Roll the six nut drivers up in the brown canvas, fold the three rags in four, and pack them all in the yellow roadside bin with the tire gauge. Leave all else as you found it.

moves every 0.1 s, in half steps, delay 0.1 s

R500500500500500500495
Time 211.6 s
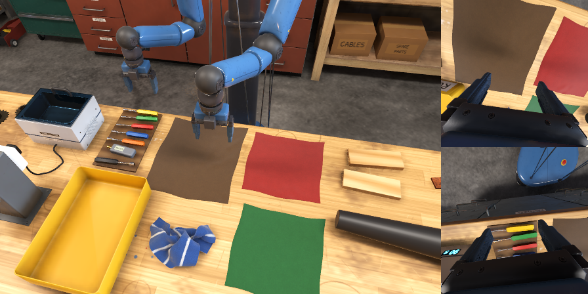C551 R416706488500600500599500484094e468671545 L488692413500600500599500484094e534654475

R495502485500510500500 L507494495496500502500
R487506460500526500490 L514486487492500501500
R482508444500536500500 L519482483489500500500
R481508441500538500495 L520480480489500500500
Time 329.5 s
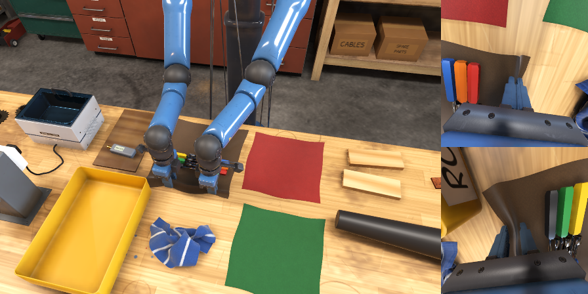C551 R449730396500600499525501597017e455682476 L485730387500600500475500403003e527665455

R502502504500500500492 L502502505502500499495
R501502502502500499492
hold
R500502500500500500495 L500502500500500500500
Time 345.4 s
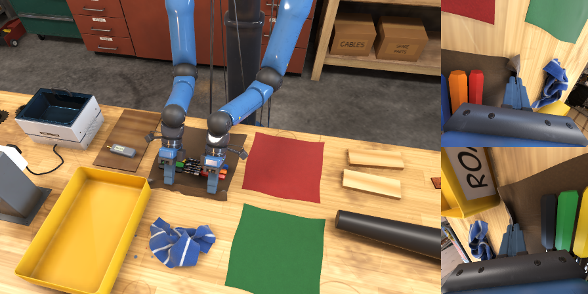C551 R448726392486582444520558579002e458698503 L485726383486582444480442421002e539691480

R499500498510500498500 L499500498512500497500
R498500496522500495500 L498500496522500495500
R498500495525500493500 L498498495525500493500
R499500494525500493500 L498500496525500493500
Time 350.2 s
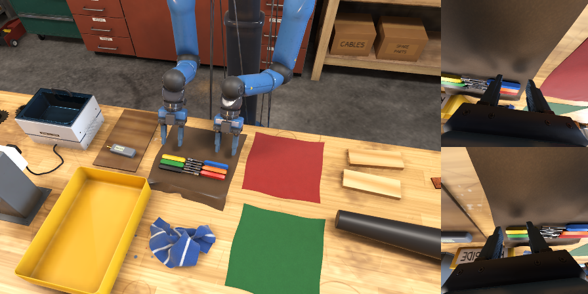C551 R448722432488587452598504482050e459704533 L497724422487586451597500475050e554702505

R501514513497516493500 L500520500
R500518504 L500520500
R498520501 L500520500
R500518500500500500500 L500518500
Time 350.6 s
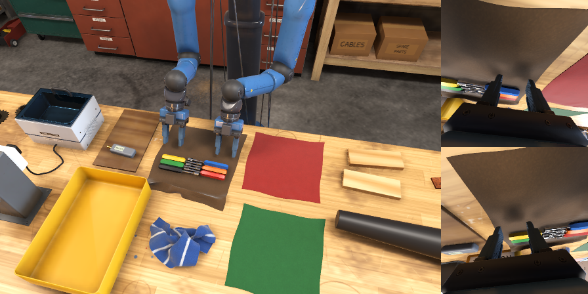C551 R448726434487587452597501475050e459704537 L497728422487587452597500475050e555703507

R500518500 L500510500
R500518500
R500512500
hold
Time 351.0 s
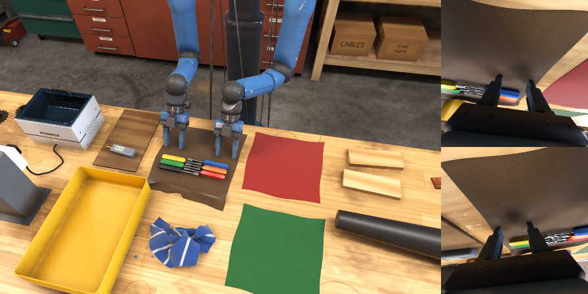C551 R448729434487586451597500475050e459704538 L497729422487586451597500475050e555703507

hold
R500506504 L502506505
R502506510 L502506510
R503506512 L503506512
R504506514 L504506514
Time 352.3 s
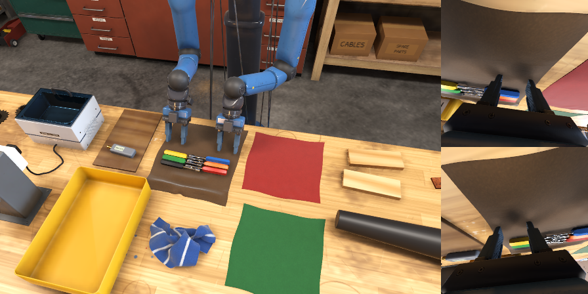C551 R450729440487586451597500475050e459704545 L498729427487586451597500475050e558704511

R504506514 L504506514
R504506514 L504506514
R504506514 L504506514
R501506513 L504506514
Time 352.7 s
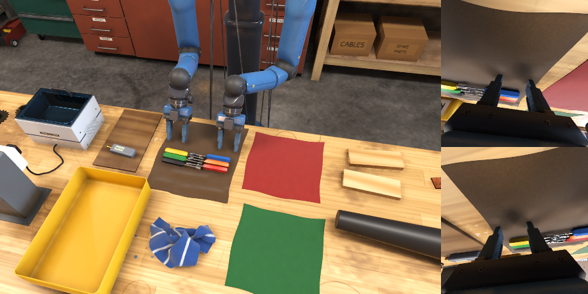C551 R451729442487586451597500475050e459703547 L499729430487586451597500475050e560704513

R501506508
hold
hold
R501506506 L502506505
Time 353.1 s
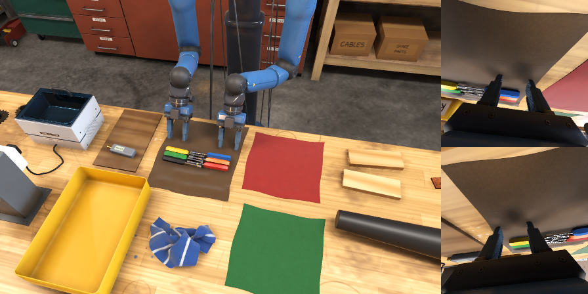C551 R451729443487586451597500475050e459703548 L499729431487586451597500475050e560704513

R502506510 L502506510
R503506512 L502506510
R502502510 L502502510
R501484508 L503486507
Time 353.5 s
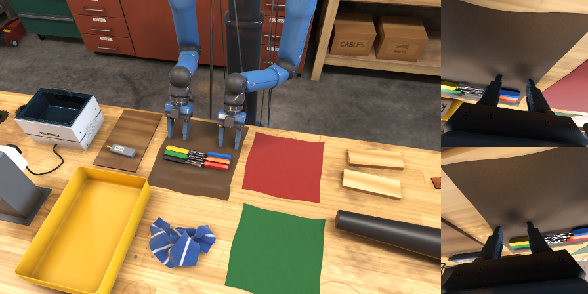C551 R451729445487586451597500475050e459703550 L500729432487586451597500475050e561704514

R500466500 L500468500
R496460480502500499500 L496460482503500501500
R489468465504500498500 L495466465504500500500
R488472457504500500500 L495472454505500498500
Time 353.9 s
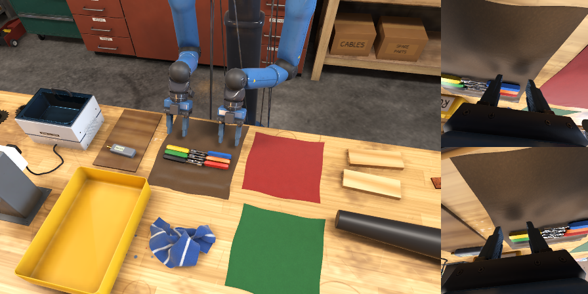C551 R451722443488587452597500475050e459704542 L499722431487587452597501475050e557703510

R486474454506500499500 L494476450505500498500
R481486443510500498500 L491486440508500499500
R478496431512500497500 L490496428512500497500
R477500423512500497500 L489500420514500496500
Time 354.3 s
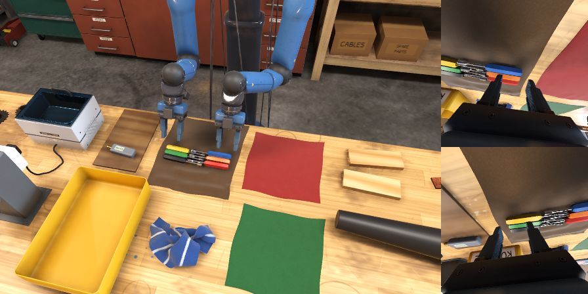C551 R447718431489590458597500475050e458703523 L498718418489590457597500475050e548700497

R475502424512500497500 L489502420514500496500
R475502424514500496500 L487502421512500497500
R478500425514500496500 L488500422512500497500
R478498425512500497500 L490498423512500497500
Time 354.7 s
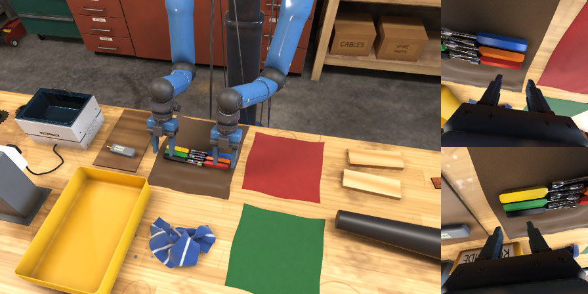C551 R441719414491594467597500475050e455698502 L495719400491594467597500475050e540691480

R478500429512500497500 L491500425512500497500
R483508446510500498500 L492506442510500498500
R488514464506500499500 L494514461506500499500
R491516474504500500500 L494516472504500500500
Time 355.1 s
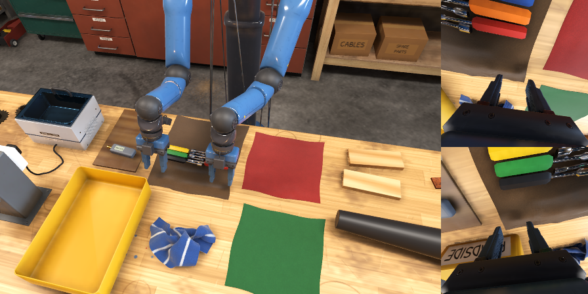C551 R437720401493597476597500475050e452691488 L493720386493597475597500475050e536682467

R491514474504500498500 L495514474505500498500
R492516473505500498500 L497516473505500498500
R492516473 L497516473504500500500
R495510483503500501500 L497510484
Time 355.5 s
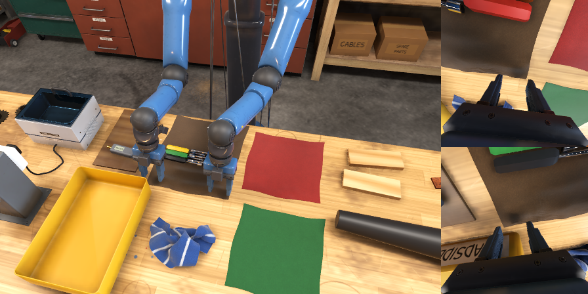C551 R435724395495598479597500475050e450686482 L492724380495598479597500475050e533675460

hold
R501498502500500500500 L501498502
hold
R501498502
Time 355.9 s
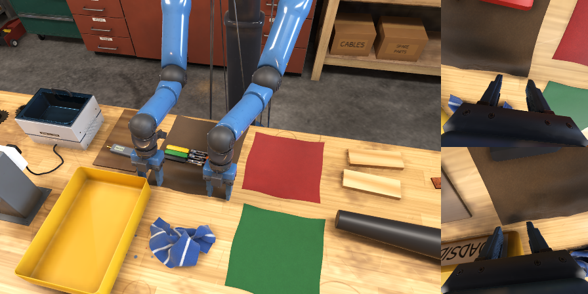C551 R434724393494598480597501475050e450686481 L491724378494598480597501475050e533675460

hold
R500504500 L500506500
R501512497 L502514499
R501518497 L502518499
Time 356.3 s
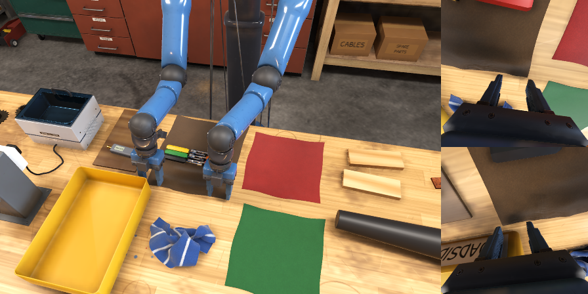C551 R434725393494598480597501475050e450686481 L491725378494598480597501475050e533675460

R502518499 L502518499
R502516499 L503514501
R502512499 L501512502
R500508500 L500508500
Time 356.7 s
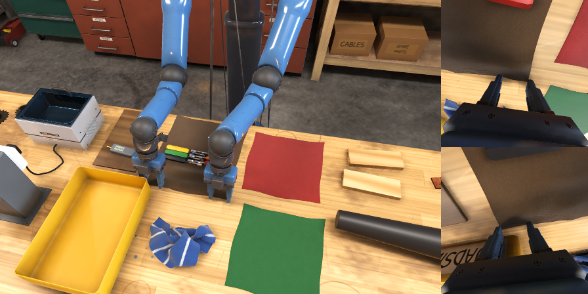C551 R434729392494598480597501475050e450686482 L492729378494598480597501475050e534675460

R500506500 L500506500
R500506500 L500506500
hold
R500506500500500500495 L498508501502500499495
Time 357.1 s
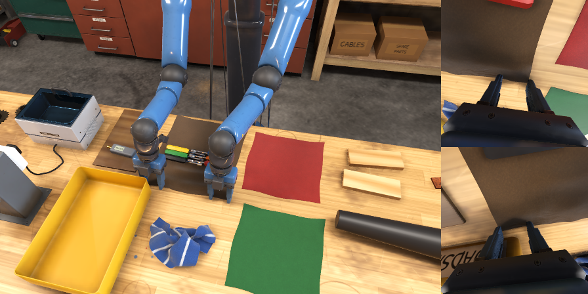C551 R435730392494598480597500475050e450686482 L492730378494598479597500475050e534675460

R503506501
R503506501502500499490 L496506502500500500490
R502506499 L496506502
R502506499501500502496 L496506502500500500496
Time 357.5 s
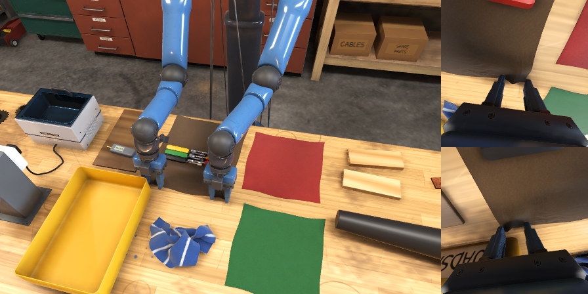C551 R435730392495598480597500475040e450686482 L491730378495598480597500475040e533675460

R504506498 L496506502
R504506498500500500495 L496506502502500499495
L495506502
R502506499503500501496 L496506500500500500496
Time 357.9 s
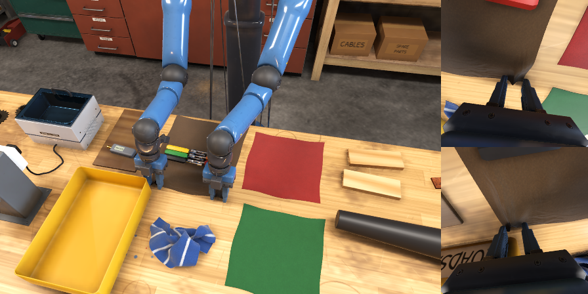C551 R436730392495598480597500475031e451686482 L490730379495598480597500475031e533674460

L496506500
R502506499500500500495 L498506501500500500495
R504506498 L496506502
R502506499500500500496 L496506502502500499495
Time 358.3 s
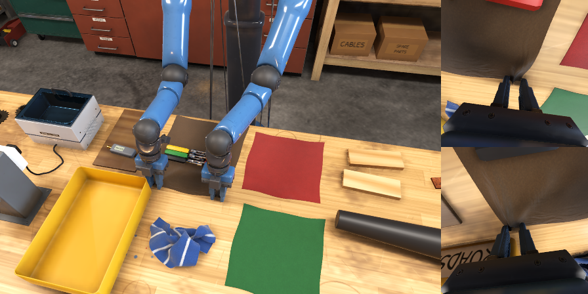C551 R437730392495598480597500475022e451686481 L490730379495598480597500475022e532674460

R504506498
R502506499501500502495 L496506500500500500496
R502506499
R502504499500500500493 L496506502500500500493
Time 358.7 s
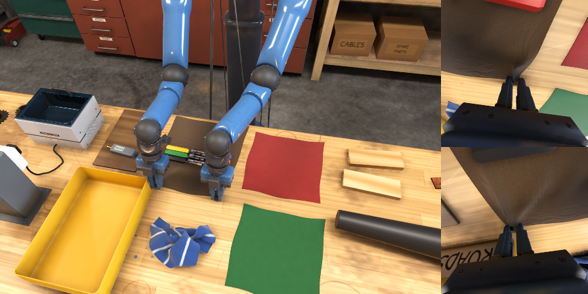C551 R437730392494598480597501475014e452686481 L489730379495598480597500475013e532674460

R506504499502500499493 L495506502500500500493
R502504499 L498504501
L498504501502500499495
hold
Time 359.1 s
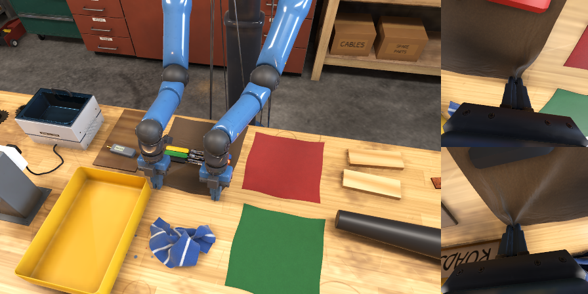C551 R439730391495598480597500475004e452686481 L488730379494598480597500475002e531674460

hold
hold
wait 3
R500494504498500501500 L501494502497500499500
R500484509496500502500 L502486505496500500500
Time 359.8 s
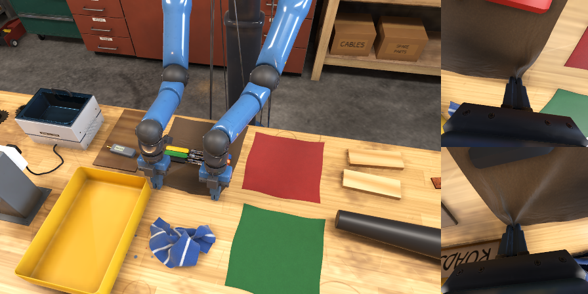C551 R439729392495598480597500475004e452686482 L488730380494598480597500475002e531674461

R500476511495500502500 L503478507496500500500
R501474513495500502500 L505474511496500502500
R501472513493500503495 L505470511492500501500
R500470511490500502500 L505470511490500502500
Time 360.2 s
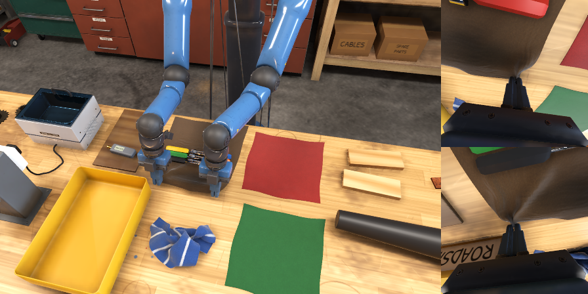C551 R439725394494597476597500475004e453689485 L488725381493597476597501475002e533678464

R500470511490500502500 L504470509490500502500
R499470513489500505500 L505470511489500500500
R501470517489500505500 L506470513487500501500
R502470519488500503500 L507472516488500503500
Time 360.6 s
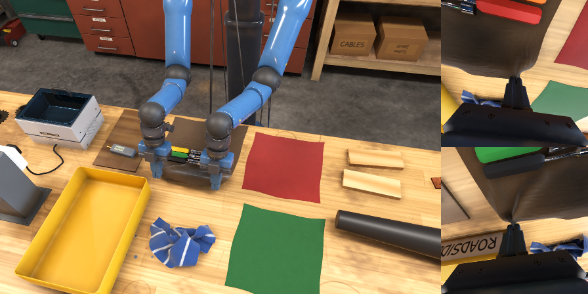C551 R440718396492594468597500475002e454692490 L489718384492595469597500475002e535683469

R502472519488500503500 L509472520490500502500
R503472521489502505500 L507472521487500501500
R502476523489502505500 L507476521487500501500
R502478525488500503500 L508480523487500501500
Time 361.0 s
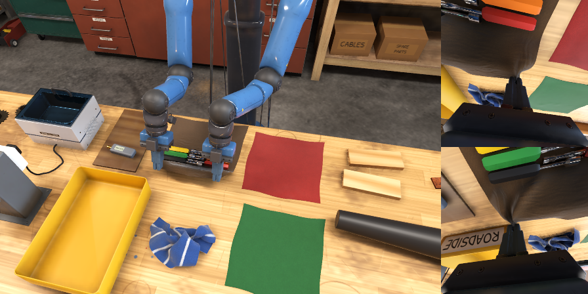C551 R441712401489591460597500475002e455695496 L490712388489591460597501475002e537688475

R502478525486500504500 L509478525486500502500
R503480527487500506500 L509480525486500502500
R504482529487500506500 L509484526486500502500
R504486529486500504500 L510486528487500501500
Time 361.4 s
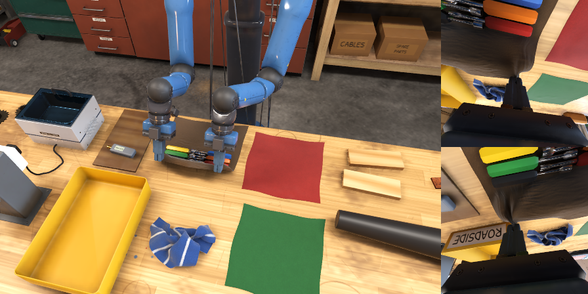C551 R442708406487586451597500475002e456699504 L491708394487586451597501475002e540693482

R505488531486500504500 L511486530488500503500
R505488531487500506500 L509488531486500504500
R505490531487500506500 L508492529486500502500
R505496531486500504500 L510496528486498502500
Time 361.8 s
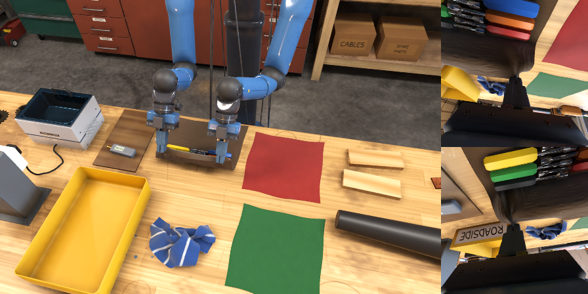C551 R444705412485581443597500475002e458702514 L493705400484581443597501475002e545697491

R505498531486500504500 L511498530486498502500
R504498533486502504500 L509498531486500502500
R505500531486502504500 L508502529486500502500
R504504529487500506500 L509506526486500502500
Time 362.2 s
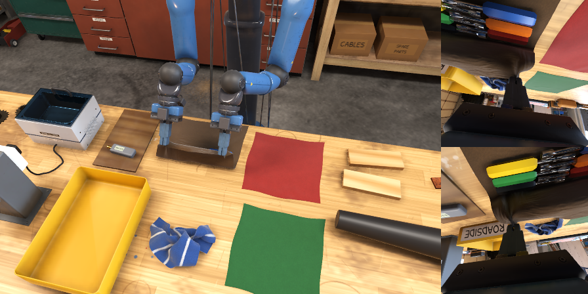C551 R446705419483574435597499475002e459704527 L495705407483574435597501475002e550701500

R504506529487500506500 L509506526486500502500
R504508529486500504500 L509508526488500503500
R503512527486500504500 L509512525488500503500
R502514525489500505500 L508514523487498501500
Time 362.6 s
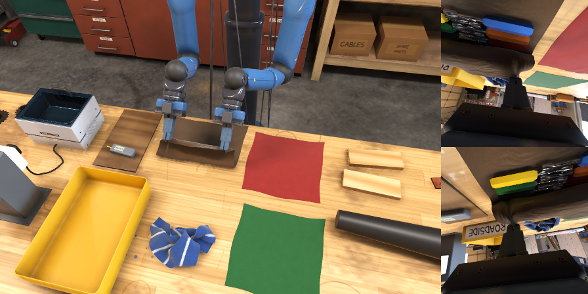C551 R447707425482567428597500475002e459704540 L496707413481567428597501475002e557703509

R502514525489502505500 L508514523487498501500
R503514523488502503500 L508516523488500503500
R503516521489500505500 L507518521490500502500
R501518517491500504500 L505518517489500500500
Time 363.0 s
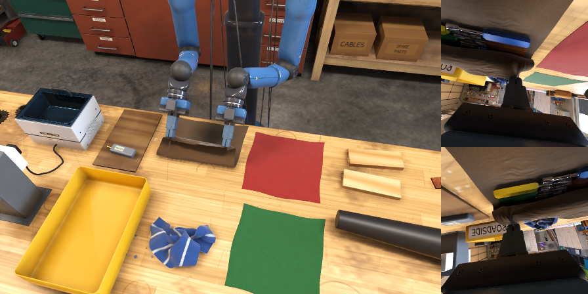C551 R449710430480560423597500475002e459703551 L497710418479560423597501475002e563704516

R500518515491500504500 L506518513491500500500
R500518515491500504500 L506518513492500501500
R501518513493500503500 L505518511492500501500
R500518511493500503500 L504518509492500501500
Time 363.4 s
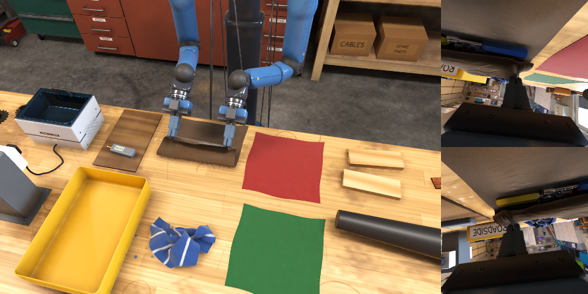C551 R449714433479554419597500475002e458701559 L498714421478555419597501474002e568704521

R500518509495502502500 L504518509494498501500
R500516509495502502500 L503516507494498501500
R498510505 L503510503496500500500
hold
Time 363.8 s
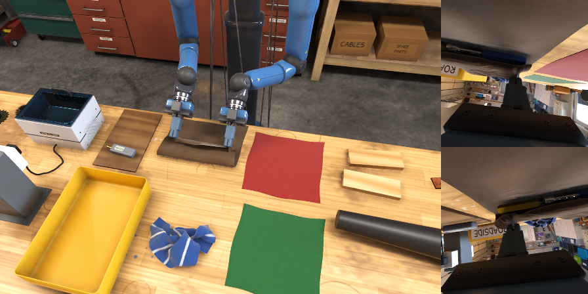C551 R450717435478550416597500475002e457700563 L499717423478550416597501475002e571704523

hold
R498500501
L503502501
R497502508498500501500 L505502507
R497502512 L508502509497498499500
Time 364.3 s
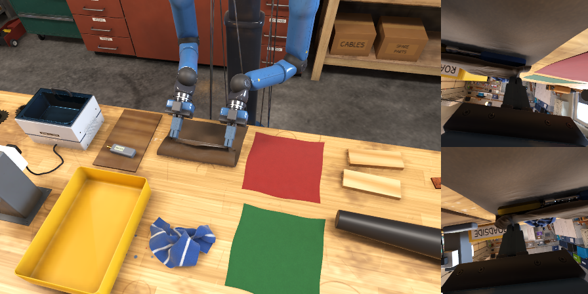C551 R450717435478550416597500475002e457700564 L499717423478550416597501474002e571704524

R496504517496500502500 L510504513496498500500
R496504517 L510504513
R494504516499502503500 L510504513497500499500
R493504514497502503500 L512506512497498499500
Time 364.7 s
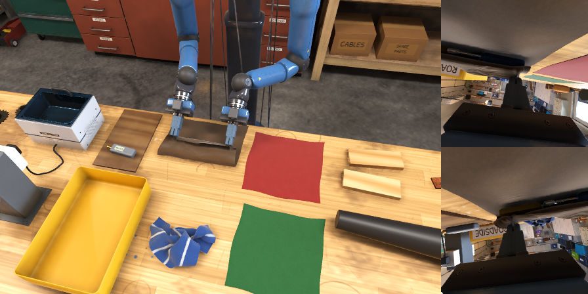C551 R450718438479548415597499476002e457698568 L500718426477548415597501474002e575703526

R493508514 L512508512497498499500
R493512514 L513510510497498497500
R491512515 L513514510
R490512513500502504500 L513514510
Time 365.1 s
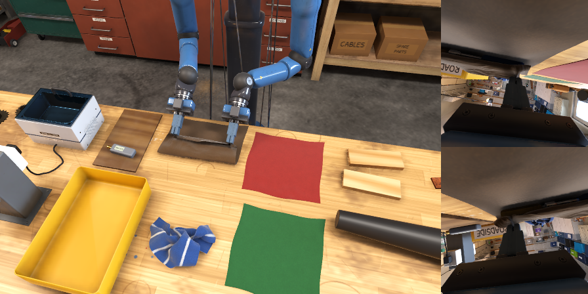C551 R450719441479546414597498476002e457697571 L501719429476546415597502474002e578703528

R489514514 L514514507498498496500
R489514514 L516514506
L515510504498496496500
hold
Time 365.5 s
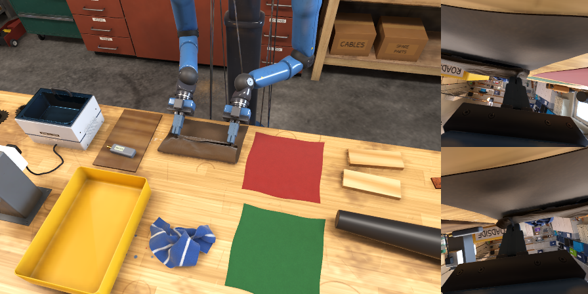C551 R450722443480546413597498476002e457696574 L501722431475545415596502473002e580702529

hold
hold
hold
R493504505 L511504500
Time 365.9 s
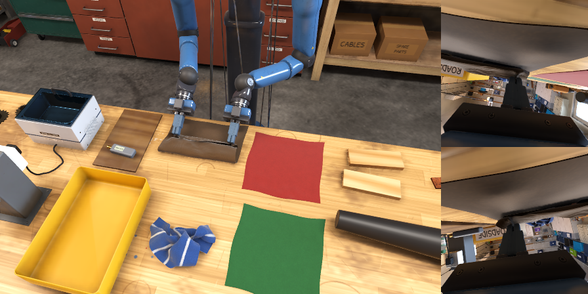C551 R450722443480546413597498476002e456696574 L501722431475545414596503473002e580702529

R499504507501504506500 L508506503
R501506508 L507506506
R501506506502502504510 L505506507500496496510
R498504505501502502507 L504504505500498496508
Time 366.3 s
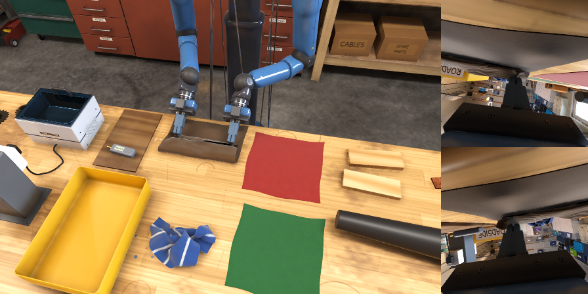C551 R452722444478545413597499476002e454695574 L501722432476545414597502474002e580702529

R495502504501502502515 L506502499499498498516
R493502503 L508502499499498498500
R493500503501502502524 L506502499499500498519
R496500502 L503500501
